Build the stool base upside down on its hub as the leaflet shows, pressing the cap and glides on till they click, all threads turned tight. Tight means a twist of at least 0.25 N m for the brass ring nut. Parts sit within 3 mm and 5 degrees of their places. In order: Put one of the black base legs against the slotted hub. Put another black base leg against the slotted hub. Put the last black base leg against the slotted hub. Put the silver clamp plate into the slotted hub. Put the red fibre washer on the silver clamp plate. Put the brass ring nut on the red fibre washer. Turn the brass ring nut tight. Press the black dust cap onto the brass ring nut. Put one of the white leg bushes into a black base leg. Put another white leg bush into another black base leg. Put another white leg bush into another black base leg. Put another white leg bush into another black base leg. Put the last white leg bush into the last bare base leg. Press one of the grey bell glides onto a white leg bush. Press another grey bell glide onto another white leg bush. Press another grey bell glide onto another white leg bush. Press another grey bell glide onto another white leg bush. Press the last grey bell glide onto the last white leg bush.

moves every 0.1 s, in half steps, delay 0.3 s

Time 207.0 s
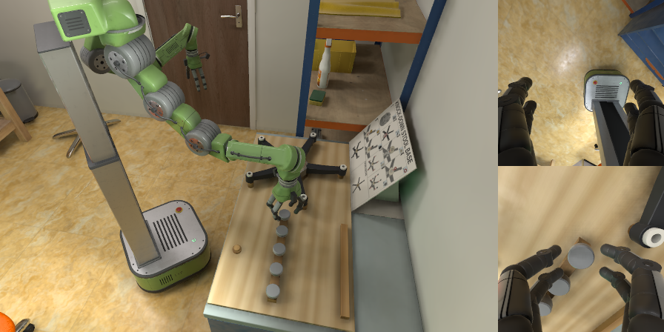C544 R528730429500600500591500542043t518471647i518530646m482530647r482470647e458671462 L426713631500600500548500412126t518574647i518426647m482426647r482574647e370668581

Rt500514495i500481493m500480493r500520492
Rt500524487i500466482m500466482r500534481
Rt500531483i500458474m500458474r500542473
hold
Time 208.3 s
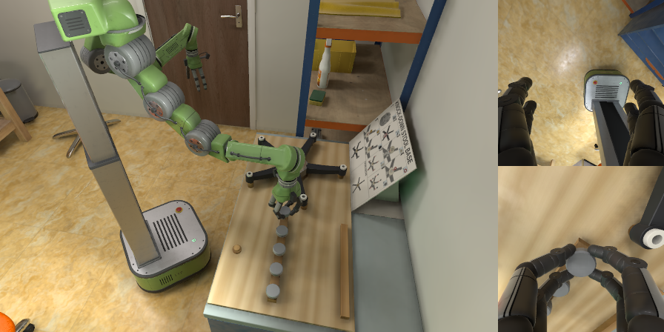C544 R528725429500600500590500543014t521486644i518517645m482517645r482483645e457671463 L426713631500600500548500412126t518574647i518426647m482426647r482574647e370668581

R477460611502484502500t497525486i501460475m501460475r501541474
R478478617502482502500
R476490619501480504500
R475498621501480504500
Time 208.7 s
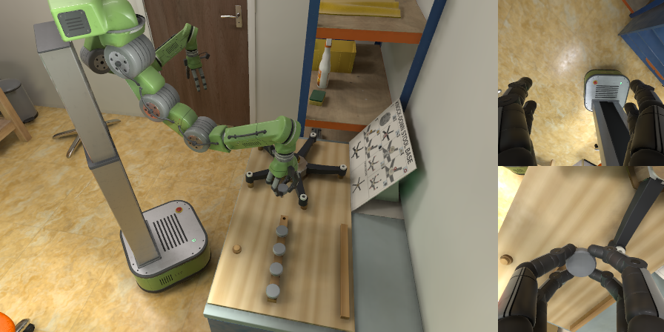C544 R525709447501600499586499551014t521486644i518517645m482517645r482483645e454672471 L426713631500600500548500412126t518574647i518426647m482426647r482574647e370668581

R475500621502480502500
R475498621502480500500i501460475m501460475r501541474
R475498621500482500500i501460475m501460475r501541474
R475500621500482502500i501460475m501460475r501541474
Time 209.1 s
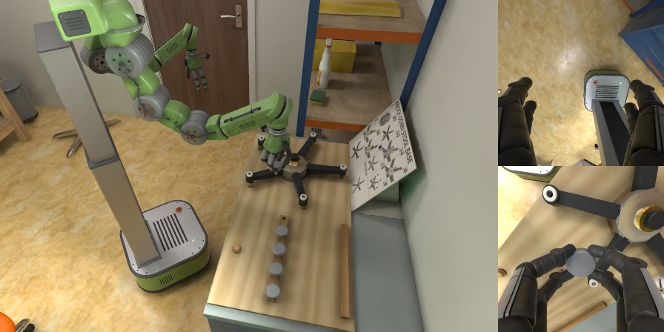C544 R520708472501600499578500563014t520486644i518517645m482517645r482483645e448673482 L426713631500600500548500412126t518574647i518426647m482426647r482574647e370668581

R477500621502480502500i501460475m501460475r501541474
R476498617502480502500i501460475m501460475r501541474
R476498617502480500500i502460475m502460474r502541474
R476500615502482500500i502460475m502460474r502541474
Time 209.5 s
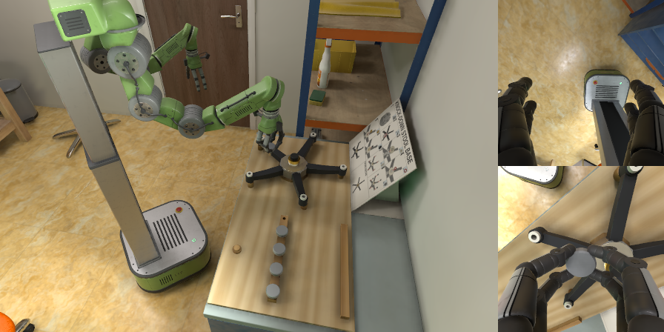C544 R516707499500600499568500573014t520486644i518517645m482517645r482483645e444673491 L426713631500600500548500412126t518574647i518426647m482426647r482574647e370668581

R480508600502484500500i502460475m502460474r502541474
R484518577502488500500i502460475m502460474r502541474
R489528544502492500500i502460475m502460474r502541474
R495528517i502460475m502460474r502541474
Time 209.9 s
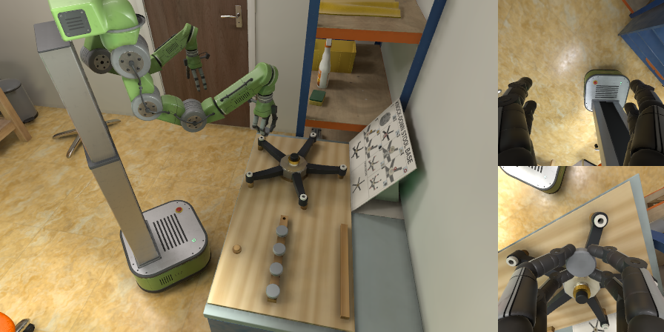C544 R511708524501600499557500582014t520486644i518517645m482517645r482483645e444674500 L426713631500600500548500412126t518574647i518426647m482426647r482574647e370668581

R498516502i502460475m502460474r502541474
R498504498i502460475m502460474r502541474
Ri502460475m502460474r502541474
Ri502460475m502460474r502541474
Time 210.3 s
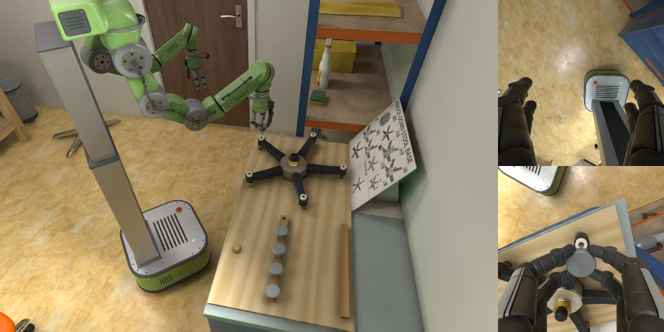C544 R510714533500600500553500585014t520486644i518517645m482517645r482483645e443677503 L426713631500600500548500412126t518574647i518426647m482426647r482574647e369668581

R498500498i502460475m502460474r502541474
R496504501i502460475m502460474r502541474
R496506501500500502500t497525487i502460475m502460475r502541474
R496508499i502460475m502460475r502541474
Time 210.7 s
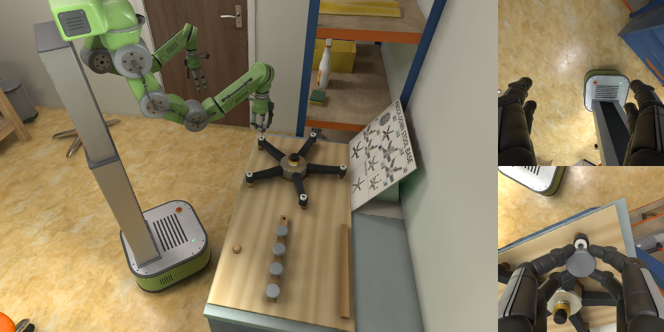C544 R510714533501600500553500585014t520486644i518517645m482517645r482483645e443677502 L426713631500600500548500412126t518574647i518426647m482426647r482574647e369668581

R498510498i502460475m502460474r502541474
R498510498i503461475m503460474r503541474
R498508498i503461475m503460475r503541474
R498508498i503461475m503460475r503541474
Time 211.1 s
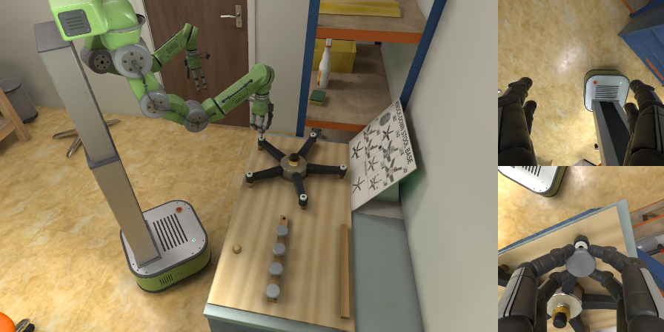C544 R509716533500600500553500585015t520486645i518516645m482517645r482483645e443678502 L426713631500600500548500412126t518574647i518426647m482426647r482574647e370668581

R498510500i503461475m503460474r503541474
R498510500i503461475m503460474r503541474
R498510498i503461475m503460474r503541474
R498510498i503461475m503460474r503541474
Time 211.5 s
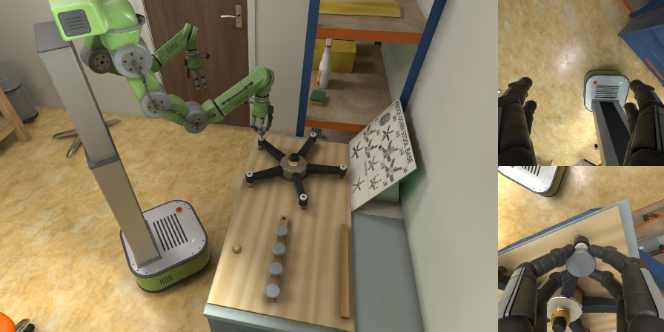C544 R509719533500600500553500585015t520486645i518516645m482517645r482483645e443679502 L426713631500600500548500412126t518574647i518426647m482426647r482574647e369668581

R498508498i503461475m503460474r503541474
R498510498i503461475m503460474r503541474
R498510498i503461475m503460474r503541474
R498508498i503461475m503460474r503541474
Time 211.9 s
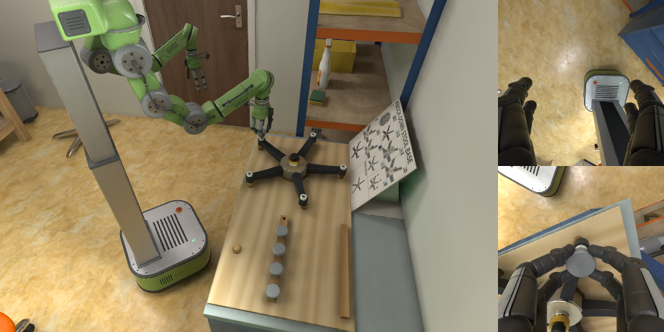C544 R509721533500600500553500585015t520486645i518516645m482517645r482483645e442680502 L426713631500600500548500412126t518574647i518426647m482426647r482574647e370668581

R496508499i503461475m503460474r503541474
R496512499i503461475m503460474r503541474
R493516497t497525486i503461475m503460474r503541474
R493520497i503461475m503460475r503541474
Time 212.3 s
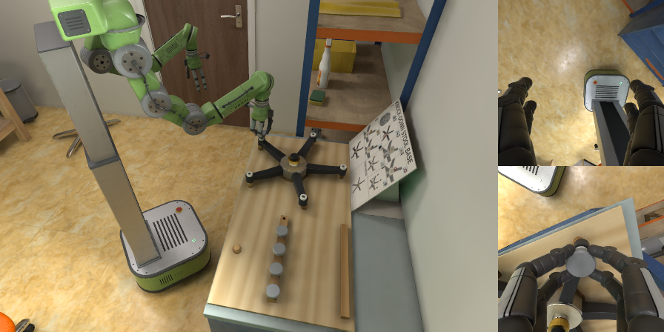C544 R509723533500600500553500585015t520486645i518516644m482517645r482483645e442680502 L426713631500600500548500412126t518574647i518426647m482426647r482574647e370668581

R493526497i503461475m503460475r503541474
R493528495t499527485i500461476m500460476
R491528495
R502500500500500500500
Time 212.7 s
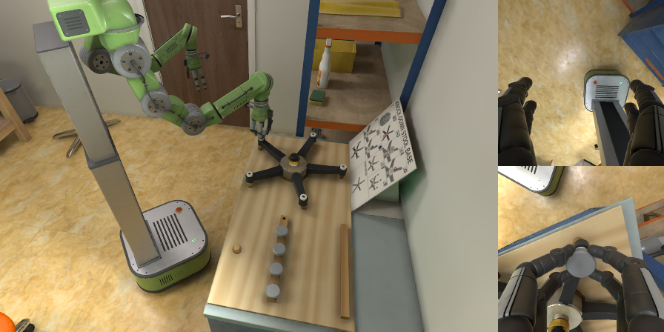C544 R509723533501600501553499585014t520486644i518516644m482517644r482483645e442681502 L425713631500600500548500412126t518574647i518426647m482426647r482574647e370668581

R500500498500500502500
hold
hold
hold
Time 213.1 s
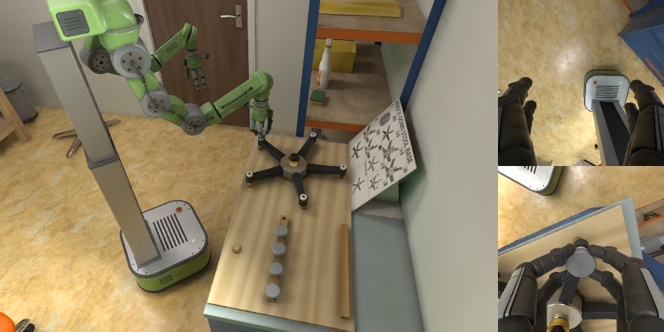C544 R510723534501600501553499585014t521486644i518517644m482517645r482483645e442681502 L426713631500600500548500412126t518574647i518426647m482426647r482574647e370669581

hold
R496500499498500500500t498523488i500465481m500465481r500536480
R496500499t499510496i500484494m500484494r500516494
Rt500499500i500500501m500500501r500501500
